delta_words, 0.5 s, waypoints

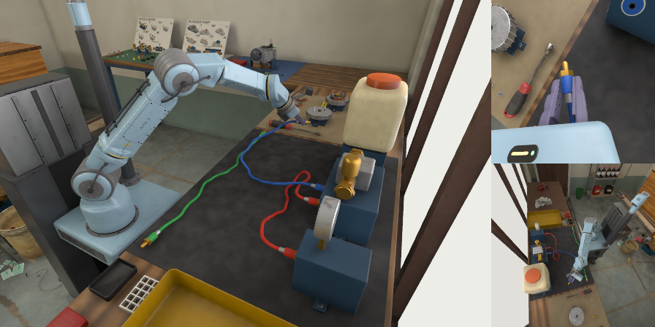R 202 446 947, 67 72 18, 24 1 -97, 16. Base. Camera 1405, -1 55 83, 100 1 0

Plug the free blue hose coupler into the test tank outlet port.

R right 39 down 8 near 30 cw 21 tipright 3 close 16 B500500500
